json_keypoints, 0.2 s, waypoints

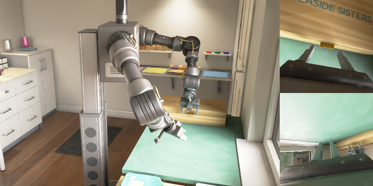R 365 -217 110, 53 52 -67, -69 72 0, 22. L 454 171 90, 12 53 -84, 98 -21 0, 76. Base. Camera 209 -1473 742, -4 95 -31, 100 4 1
{"right": {"points": [300.6, -279.1, 190.1, 379.5, -232.5, 109.8, 350.1, -202.0, 109.8]}, "left": {"points": [439.7, 107.2, 191.1, 500.7, 160.5, 90.4, 407.0, 180.8, 90.0]}, "base": [0.0, 0.0, 0.000]}

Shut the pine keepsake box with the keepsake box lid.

{"right": {"points": [300.7, -278.8, 190.4, 379.6, -232.3, 110.1, 350.2, -201.8, 110.0]}, "left": {"points": [436.0, 97.6, 209.0, 496.4, 146.6, 105.8, 402.8, 166.9, 105.1]}, "base": [-0.2, 0.0, 0.000]}
